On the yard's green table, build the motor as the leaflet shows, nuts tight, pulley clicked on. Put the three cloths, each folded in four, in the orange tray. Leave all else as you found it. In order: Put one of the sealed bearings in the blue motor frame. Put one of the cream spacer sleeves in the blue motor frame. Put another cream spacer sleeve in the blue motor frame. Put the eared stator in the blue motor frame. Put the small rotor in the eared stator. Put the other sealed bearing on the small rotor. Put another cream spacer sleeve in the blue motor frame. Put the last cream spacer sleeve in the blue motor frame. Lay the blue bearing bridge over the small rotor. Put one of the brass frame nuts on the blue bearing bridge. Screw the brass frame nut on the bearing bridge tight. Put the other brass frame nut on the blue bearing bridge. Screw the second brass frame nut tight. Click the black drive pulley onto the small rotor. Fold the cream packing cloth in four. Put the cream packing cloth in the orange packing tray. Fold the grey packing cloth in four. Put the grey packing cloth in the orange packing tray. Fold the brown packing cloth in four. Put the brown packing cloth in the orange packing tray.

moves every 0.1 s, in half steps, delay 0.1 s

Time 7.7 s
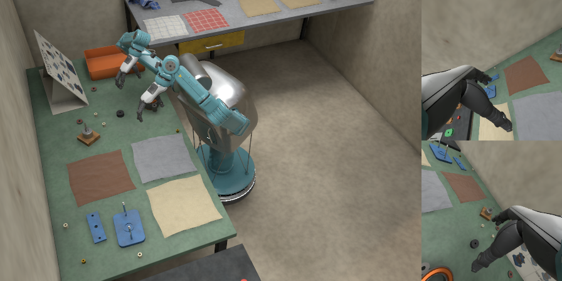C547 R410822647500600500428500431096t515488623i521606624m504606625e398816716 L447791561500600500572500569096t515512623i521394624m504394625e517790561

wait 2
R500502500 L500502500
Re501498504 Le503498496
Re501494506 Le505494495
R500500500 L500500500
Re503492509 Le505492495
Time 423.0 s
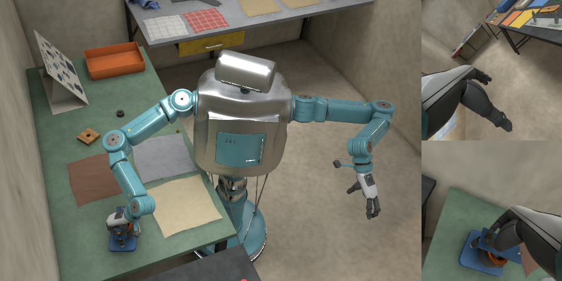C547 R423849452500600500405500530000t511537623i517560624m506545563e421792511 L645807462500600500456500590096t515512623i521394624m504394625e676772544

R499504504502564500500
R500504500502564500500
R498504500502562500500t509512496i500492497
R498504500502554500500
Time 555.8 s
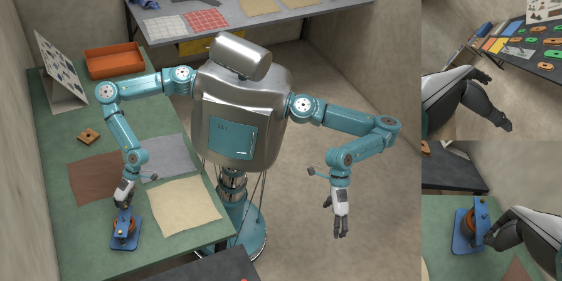C547 R425849483500600500436500423000t515537623i516558626m507544569e407769559 L611794436500600500484500599096t515512623i521394624m504394625e664757506

hold
Rt507544472m500500497
R500502500500504500500
R500502500500512500500m500500497
R500502500502516500500
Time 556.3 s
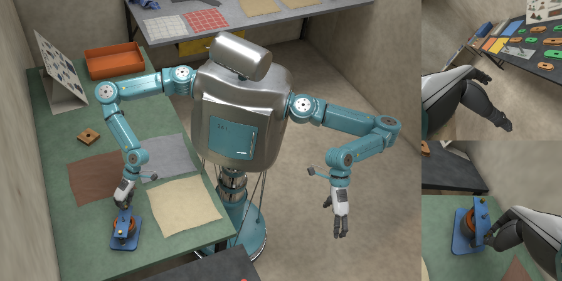C547 R425849483500600499435499424000t515537623i516558626m507544565e407769559 L611794436500600500484500599096t515512623i521394624m504394625e664757506

R500502500502518500500
R498502500502520498500e506498477
R498502500500522498500
R498502500500524500500
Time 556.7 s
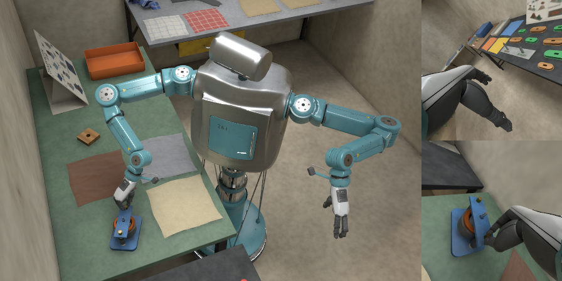C547 R426849483500600500426500433000t513537623i516558626m507544563e408769555 L611794436500600500484500599096t515512623i521394624m504394625e664757506

R498502500502524500500
R498500502502524500500t512544472m500501499
R498500502500524500500
R498502502500524500500
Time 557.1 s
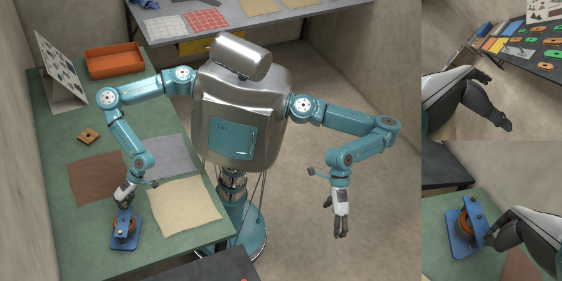C547 R426849482499600499414499448000t511538623i517558626m507545563e409770550 L611794436500600500484500599096t515512623i521394624m504394625e664757506

R498500502502524498500
R498500502502522498500
R497500504502520500500t515544471i510454467
R499500504502518500500
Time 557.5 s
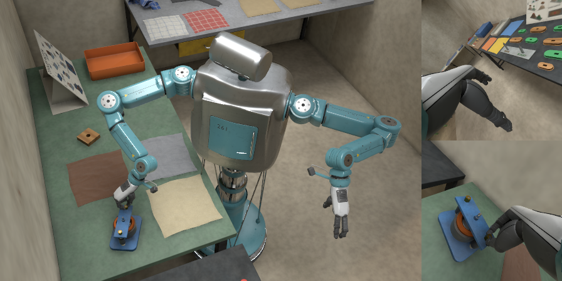C547 R426849482500600500407500463000t509538623i517557625m507545563e411772547 L611794436500600500484500599096t515512623i521394624m504394625e664757506

R497500504502516500500
Rt518544471
hold
hold
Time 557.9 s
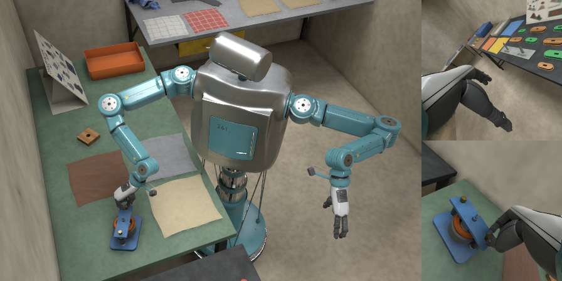C547 R426849482499600500404499471000t508538622i517557625m507545563e411772545 L611794436500600500484500599096t515512623i521394624m504394625e664757506

R499500504500506498500
R499500504500512498500t520544470i510455468
R497500504502516500500
R497500504502516500500e504498488
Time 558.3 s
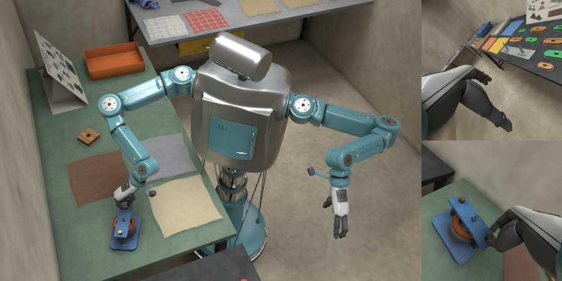C547 R426849482500600499403500476000t508538622i517557625m507545563e412773544 L611794436500600500484500599096t515512623i521394624m504394625e664757506

R497500504502514500500
R497500504502514498500t521545470
R497500504500516498500
R497500504500516500500
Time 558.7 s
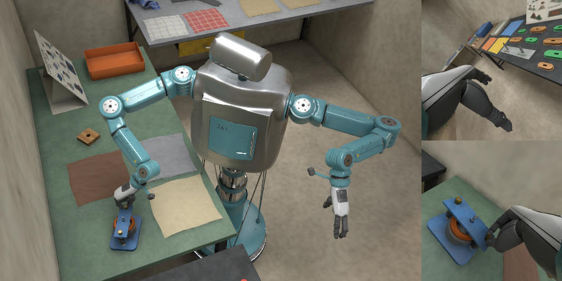C547 R425849482500600500401500486000t508538623i517557625m507545563e413773542 L611794436500600500484500599096t515512623i521394624m504394625e664757506

R499500504502516500500t522545469i511456468
R499500504502516498500
R497500504502514498500
R499500504500514500500
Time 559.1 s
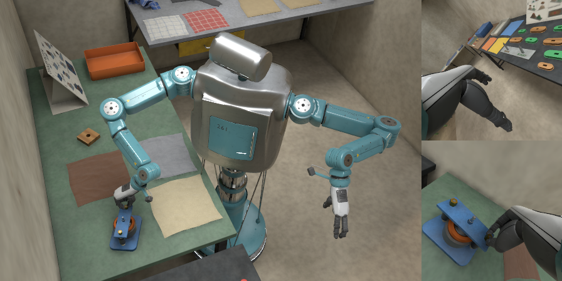C547 R425849482500600500400500497000t508538623i517557625m507545563e414774540 L611794436500600500484500599096t515512623i521394624m504394625e664757506

R500500502500514500500t522546468i511456469
R500500502502512498500
hold
hold
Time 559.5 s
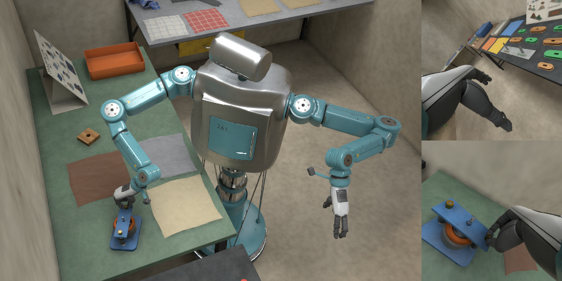C547 R425849482500600500400500505000t509538623i517557625m507545563e415775539 L611794436500600500484500599096t515512623i521394624m504394625e664757506

R499500504500506500500
R498500502500512500500
R498500502500516498500
R500500502500516498500
